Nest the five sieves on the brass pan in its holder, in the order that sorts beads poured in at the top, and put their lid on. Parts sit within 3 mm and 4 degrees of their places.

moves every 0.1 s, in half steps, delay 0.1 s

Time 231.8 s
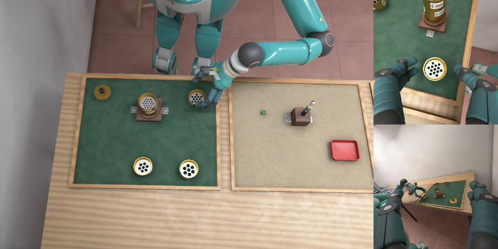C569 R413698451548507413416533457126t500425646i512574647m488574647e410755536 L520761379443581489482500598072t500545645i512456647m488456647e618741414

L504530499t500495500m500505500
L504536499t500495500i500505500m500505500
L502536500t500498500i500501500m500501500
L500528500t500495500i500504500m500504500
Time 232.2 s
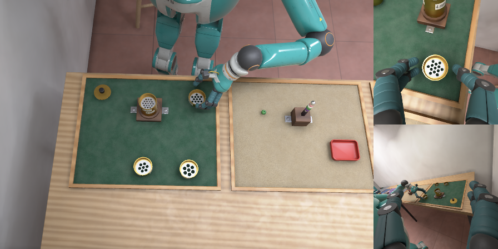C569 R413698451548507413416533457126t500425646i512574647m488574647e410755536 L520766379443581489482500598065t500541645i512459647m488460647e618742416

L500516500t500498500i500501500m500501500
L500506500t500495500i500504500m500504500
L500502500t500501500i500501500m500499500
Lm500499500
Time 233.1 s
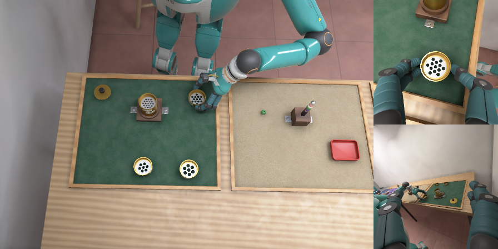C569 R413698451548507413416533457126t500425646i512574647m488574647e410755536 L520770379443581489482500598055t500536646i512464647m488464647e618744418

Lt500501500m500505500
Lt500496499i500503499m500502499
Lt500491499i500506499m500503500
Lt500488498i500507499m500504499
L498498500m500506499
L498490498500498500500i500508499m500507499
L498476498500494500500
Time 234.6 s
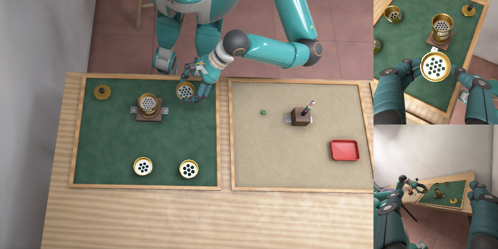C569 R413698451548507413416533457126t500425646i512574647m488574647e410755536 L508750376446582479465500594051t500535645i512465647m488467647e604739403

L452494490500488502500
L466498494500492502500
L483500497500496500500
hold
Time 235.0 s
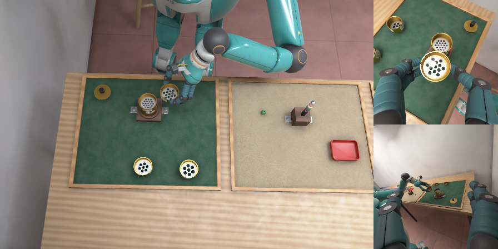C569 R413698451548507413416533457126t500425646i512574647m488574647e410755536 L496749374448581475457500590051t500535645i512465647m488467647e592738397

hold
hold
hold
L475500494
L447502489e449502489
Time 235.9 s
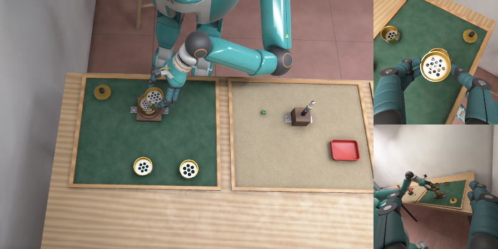C569 R412698451548507413416533457126t500425646i512574647m488574647e410755536 L484750371448582475456500590051t500535645i512465647m488467647e579738395

L487510496
L494512499
L500512500
L502510500
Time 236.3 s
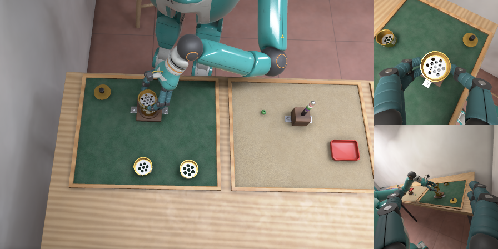C569 R413698451548507413416533457126t500425646i512574647m488574647e410755536 L480752370448582475456500590051t500535645i512465647m488467647e576738394

L502506500
hold
hold
Lt500495499i500504499m500504499
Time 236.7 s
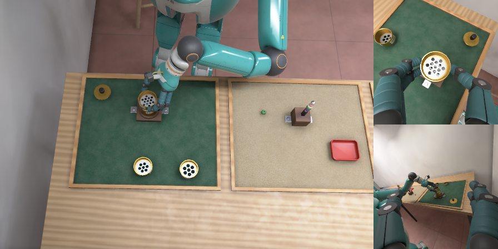C569 R413698451548507413416533457126t500425646i512574647m488574647e410755536 L480753370448581475456500590052t500535645i512465647m488466646e577739395

L500500500t500501500i500501500m500501500
L500498500t500502500i500498500m500498500
L500496498t500503500i500497500m500497500
L499488496500498502500t500503500i500496500m500496500
L499478492500496502500t500508500i500492500m500492500
L497468474498496502500t500508500m500491500
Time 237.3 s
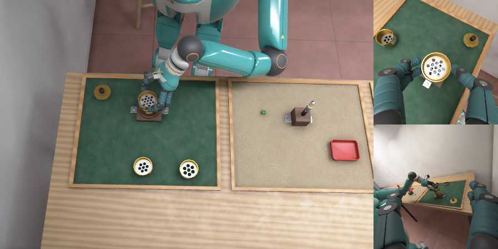C569 R413698451548507413416533457126t500425646i512574647m488574647e410755536 L480751369448581474455500590059t500539645i512462647m488463647e577738395

L495466452498494502500t500506500m500493500
L495482426498494502500i500497500
L493502404498494502500e482484489
L491518394498494502500e476490492
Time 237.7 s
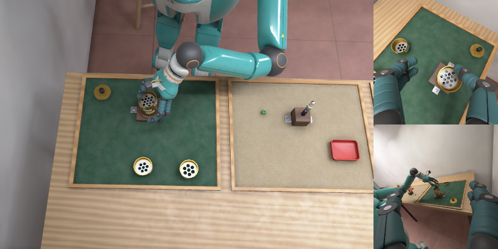C569 R413698451548507413416533457126t500425646i512574647m488574647e410755536 L479747357448580471452500588072t500545645i512456647m488456647e575733392

L492526398498494502500e473488495
L492534400496494503500e471488495
L493540404496494503500e467488496
L495544414498492502500e465492496
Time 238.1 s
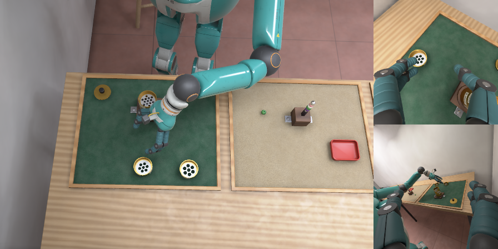C569 R413698451548507413416533457126t500425646i512574647m488574647e410755536 L477753334448579469448500586073t500545646i512456647m488456647e569730390

L493536428496494503500
L495532448496494501500
L496522466
L499512482498498500500
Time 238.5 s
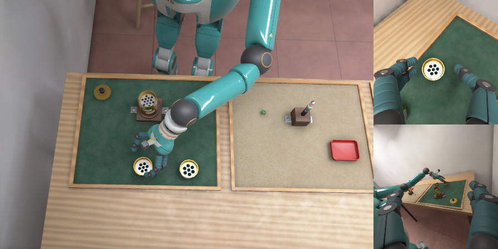C569 R413698451548507413416533457126t500425646i512574647m488574647e410755536 L475760320448578465444500583073t500545646i512456647m488456647e562728389

hold
L500500500
hold
Lt500496500i500504500m500504500
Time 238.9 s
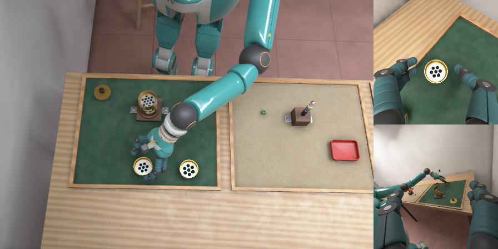C569 R413698451548507413416533457126t500425646i512574647m488574647e410755536 L475761319448578465444500583073t500545646i512456647m488456647e560728389

L503508504t500497500i500502500m500503500
L505516505t500497500i500503500m500503500
L505522505t500497500m500502500
L503526504t500494500i500505500m500505500
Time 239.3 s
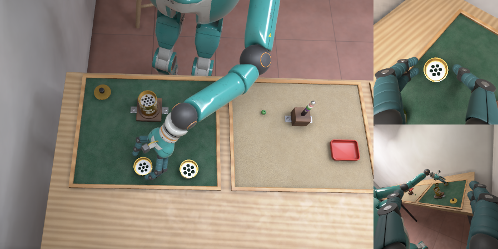C569 R413698451548507413416533457126t500425646i512574647m488574647e410755536 L476763320448578465444500583067t500543646i512458647m488458647e561729390

L500528502t500498500i500501500m500501500
L500526502t500501500
L500520500
L500514500
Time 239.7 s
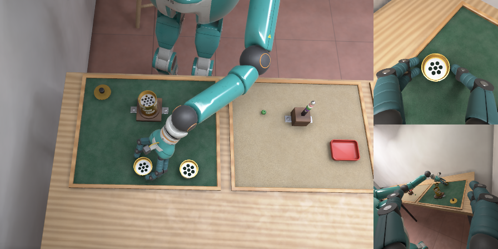C569 R413698451548507413416533457126t500425646i512574647m488574647e410755536 L476769320448578465444500583063t500540646i512460647m488460647e561732391

L500506500
hold
hold
L500502500t500495500i500505500m500505500
hold
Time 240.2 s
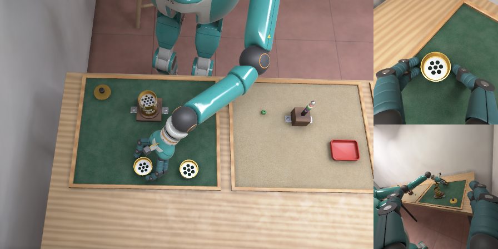C569 R413698451548507413416533457126t500425646i512574647m488574647e410755536 L476770320448578465444500583064t500541646i512460647m488460647e561732391

L500502500t500495500m500505500
Lt500495500i500505500m500505500
Lt500495500i500505500m500505500
Lt500500499i500505500m500505500
Lt500498500i500502500m500501500
Lt500494499i500504499m500503499
Lt500489499i500505499m500505499
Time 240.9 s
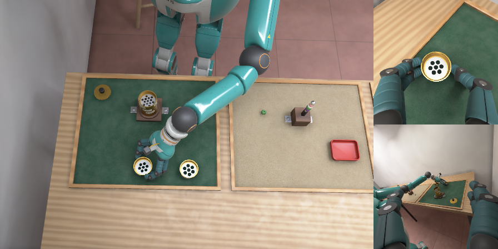C569 R413698451548507413416533457126t500425646i512574647m488574647e410755536 L476770320448578465444500583052t500536646i512466647m488467647e561732391

L500498500t500489498i500506499
L500488500i500507499m500507499
L500474500i500508498
L501456504
L500442510
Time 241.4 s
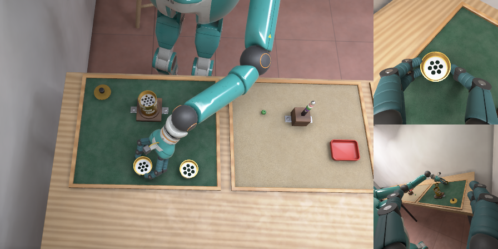C569 R413698451548507413416533457126t500425646i512574647m488574647e410755536 L476767320448578465444500583051t500535645i512466647m488467647e562731391

L498428523e511486492
L497422539e513488494
L496432560
L495446576
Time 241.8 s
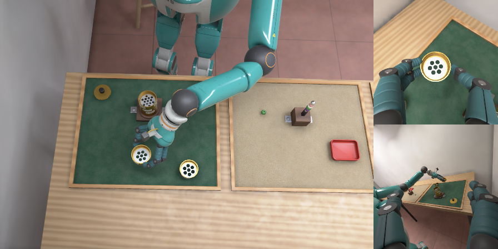C569 R413698451548507413416533457126t500425646i512574647m488574647e410755536 L476751327448578464444501583051t500535645i512466646m488467647e564728389

L495468586
L494478591
L495486584e510522510
L497490572502500502500
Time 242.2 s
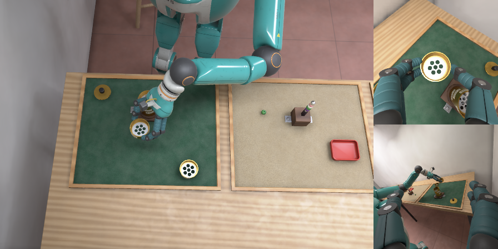C569 R413698451548507413416533457126t500425646i512574647m488574647e410755536 L475745345448578464444501583051t500535645i512466646m488467647e569730390

L495494554
L498498535
L497500519
hold
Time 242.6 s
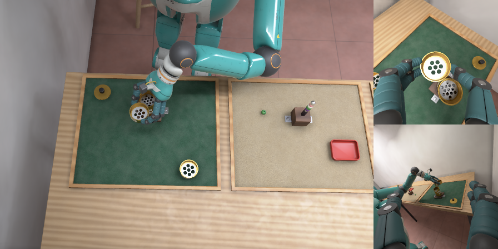C569 R413698451548507413416533457126t500425646i512574647m488574647e410755536 L475743356448578465444500583051t500535645i512466646m488467647e570733391

L500500500
hold
L503500504
L508500523
L516502544
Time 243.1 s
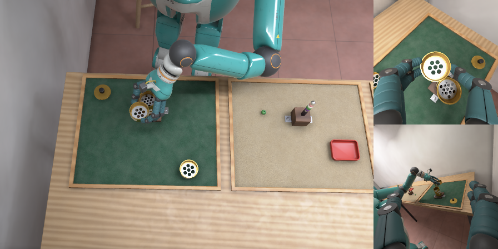C569 R413698451548507413416533457126t500425646i512574647m488574647e410755536 L475744356448578465444500583051t500535645i512466646m488467647e570733391

L522504555
L522506553
L513512540e510520512
L509516527
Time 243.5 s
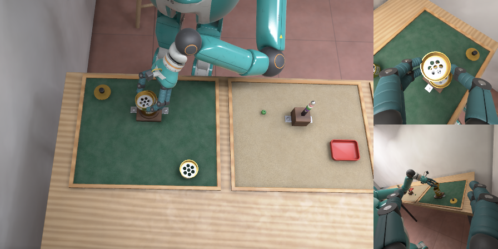C569 R413698451548507413416533457126t500425646i512574647m488574647e410755536 L479744367448577465444500583051t500535645i512466646m488467647e574736393

L504516513
L501512504
L500512500
L500510500
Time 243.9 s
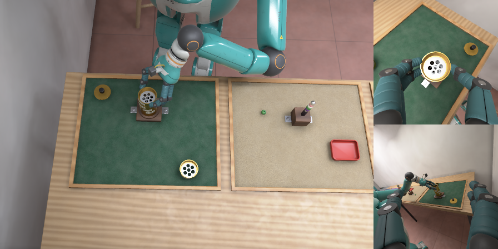C569 R413698451548507413416533457126t500425646i512574647m488574647e410755536 L480748370448578465444500583051t500535645i512466646m488467647e576739395

L500508500
hold
L500506500
hold
Lt500493499i500506500m500505499
Lt500498500i500502500m500502500
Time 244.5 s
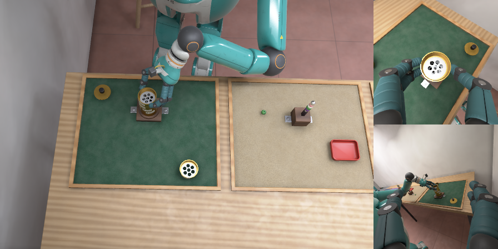C569 R413698451548507413416533457126t500425646i512574647m488574647e410755536 L480748370447577465444500583051t500535645i512466646m488467646e576740395

L500504500t500501500i500499500m500499500
L500502500t500502500i500498500m500498500
L500498500t500503500i500497500m500497500
L502488498t500504500i500496500m500496500
L503476493t500509500i500492500m500491500
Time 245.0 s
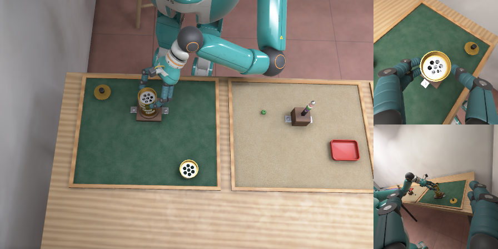C569 R413698451548507413416533457126t500425646i512574647m488574647e410755536 L480748370448578465444500583056t500537645i512463647m488464646e576740395

L511462482
L522452466
L536454441e520468484
L549462420e530472488
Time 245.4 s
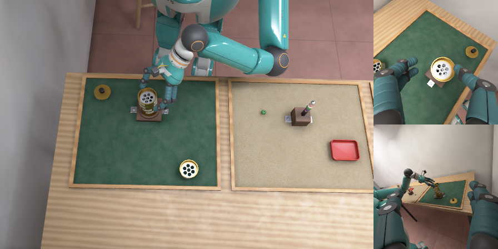C569 R413698451548507413416533457126t500425646i512574647m488574647e410755536 L483740365448578465444500583072t500545645i512456647m488457646e577735392

L557474411e535474492
L559484408e536476496
L559496408500500498500e530482499
L558504406
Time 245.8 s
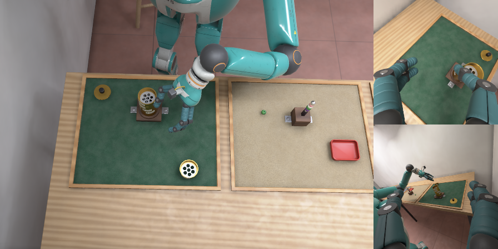C569 R413698451548507413416533457126t500425646i512574647m488574647e410755536 L495735345448578465444500583072t500545645i512456647m488456646e584729391

L557520409
L556536415
L548558426
L540574440
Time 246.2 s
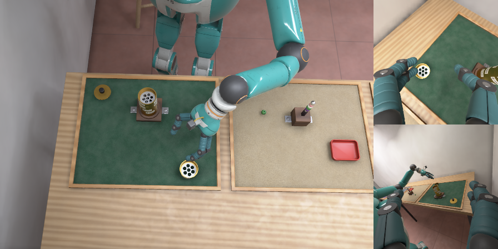C569 R413698451548507413416533457126t500425646i512574647m488574647e410755536 L507740326448578465444500583072t500545645i512456647m488456646e588726391

L525582461
L514576477e497532515
L506562489e494530513
L502542498
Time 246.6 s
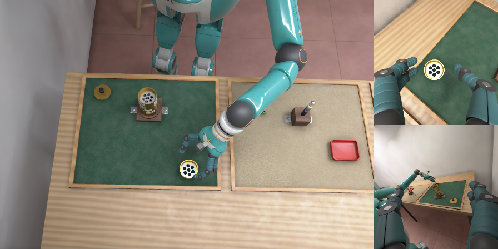C569 R413698451548507413416533457126t500425646i512574647m488574647e410755536 L512757318448578465444500583072t500546645i512456647m488456646e589731393

L500522500
hold
hold
hold
L500514500t500495500i500505500m500505500
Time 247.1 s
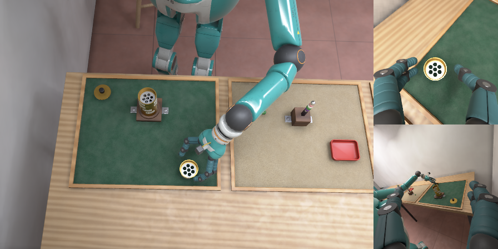C569 R413698451548507413416533457126t500425646i512574647m488574647e410755536 L512761318448578465444500583072t500546645i512456647m488456646e589734394

L500530500
L500538500t500495500i500505500m500505500
L500534500t500497500i500502500
L500526500t500494500i500505500m500505500
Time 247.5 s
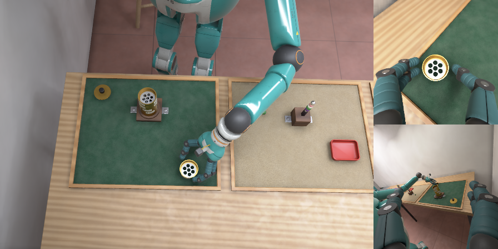C569 R413698451548507413416533457126t500425646i512574647m488574647e410755536 L512767318448578465444500583063t500541645i512461647m488460646e589736395

L500516500t500498500i500502500m500502500
L500506500t500501500i500501500m500500501
L500502500t500502500i500499500m500498500
Lm500499500
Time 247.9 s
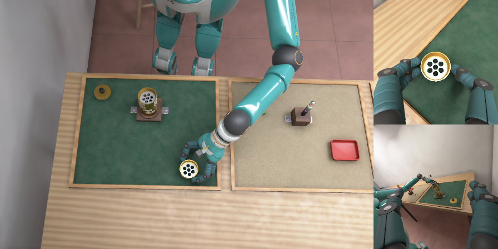C569 R413698451548507413416533457126t500425646i512574647m488574647e410755536 L512770318448578465444500583060t500539645i512463647m488462647e589737396

Li500499500
Lt500496500i500504500m500504500
L500500500t500495500i500505500m500505500
L500502500t500495500m500505500
Lt500499500i500505500m500505500
Lt500499500i500501500m500501500
Lt500496499i500503499m500503499
Lt500491498i500505499m500504499
Lt500489498i500507499m500506499
L500498500
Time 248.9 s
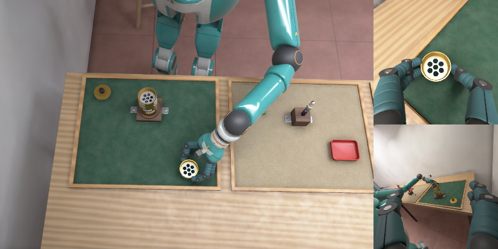C569 R413698451548507413416533457126t500425646i512574647m488574647e410755536 L512770318448578465444500583053t500536645i512466646m488466646e589738396

L500488500500502500500i500507499m500507499
L500474500500504500500
L498454502500508500500i500508499
L496438509500510500500
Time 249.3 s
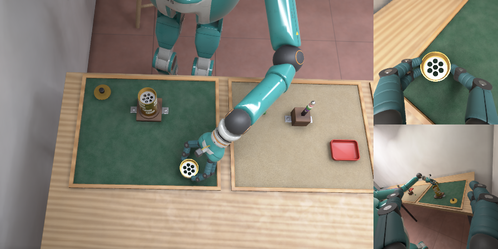C569 R413698451548507413416533457126t500425646i512574647m488574647e410755536 L512767318448578466446500584052t500535645i512466646m488466646e589736396

L491422520500510500500e502474487
L486416535500510500500e504476489
L477424553500510500500e507482493
L472438568500510500500
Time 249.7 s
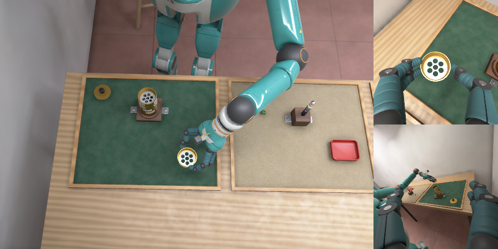C569 R413698451548507413416533457126t500425646i512574647m488574647e410755536 L510750324445578470452500588052t500535645i512466646m488466646e590731393

L465456579502512500500
L463468586502512500500
L461478590500512500500
L463482590500510500500
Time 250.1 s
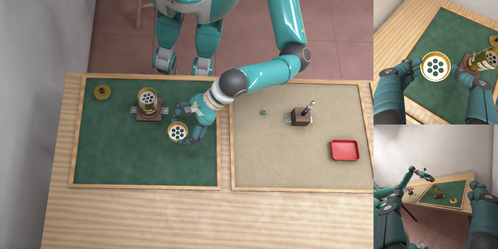C569 R413698451548507413416533457126t500425646i512574647m488574647e410755536 L502741342443578475460500591052t500535645i512466646m488466646e591730393

L468488581502510500500
L472492568502512500500e488514502
L477496551500510502500
L484498535500506502500
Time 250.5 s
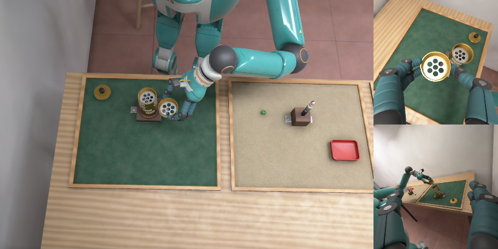C569 R413698451548507413416533457126t500425646i512574647m488574647e410755536 L496739358442578479467500594052t500535645i512466646m488466646e590732393

L493498518
L499500504502502500500
L500500500
hold
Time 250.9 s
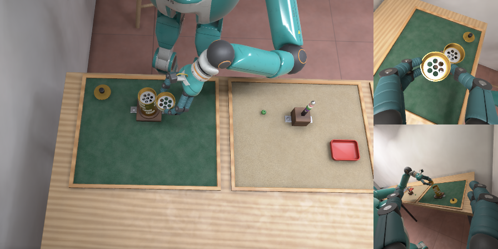C569 R413698451548507413416533457126t500425646i512574647m488574647e410755536 L495739362441578481469500595052t500535645i512466646m488466646e589733394

L496500503
L476500514
L456502526
L446504530
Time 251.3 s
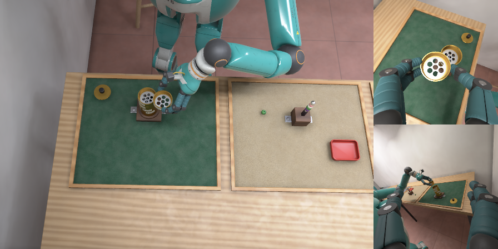C569 R413698451548507413416533457126t500425646i512574647m488574647e410755536 L491739364441578481469500595052t500535645i512466646m488466646e588733393

L446506530
L460504524
L476506514
L489508506
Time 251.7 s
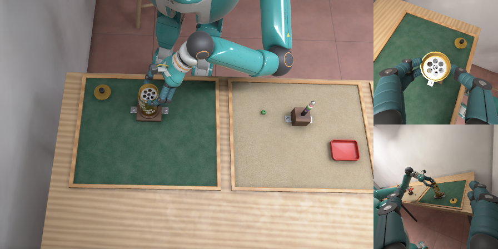C569 R413698451548507413416533457126t500425646i512574647m488574647e410755536 L481740370441579481469500595052t500535645i512466646m488466646e579733392

L494512503
L498514500
L500510500
L500506500
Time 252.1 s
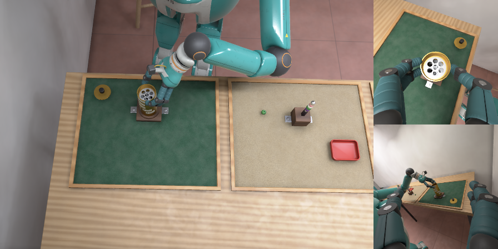C569 R413698451548507413416533457126t500425646i512574647m488574647e410755536 L480743370441578481469500595052t500535645i512466646m488466646e578734392

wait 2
Lt500493499i500506499m500505499
L500498500t500498500i500502500m500502500
Lt500501500i500499500m500499500
L500496500t500502500i500498500m500498500
